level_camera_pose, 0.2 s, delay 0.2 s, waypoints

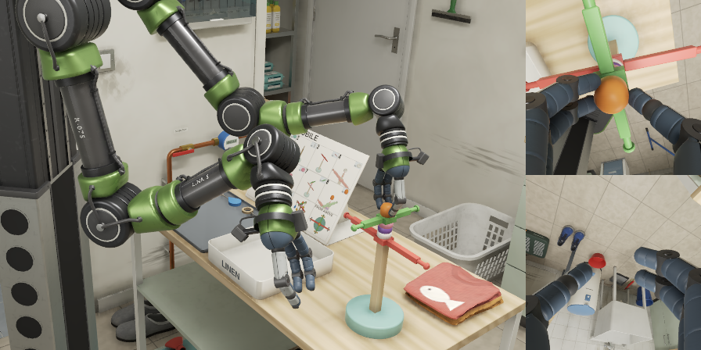R 79 587 873, 33 92 -19, 32 9 94, 38, tips 0 -28 145, 12 27 147, -12 27 146. L 312 640 1303, 0 100 1, 25 0 -97, 24, tips 0 21 145, 12 -20 146, -12 -21 146. Base. Camera 964, 1 40 92, 100 -3 0
R520647468533592481532509594038t500500500i500500500m500500500 L578660576500600501525500403024t500500500i500500500m500500500 B500500500

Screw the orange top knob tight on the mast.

R520647468533592480532509594038i500499500 L578660576500600500432499427010t500495499i500505499m500505499
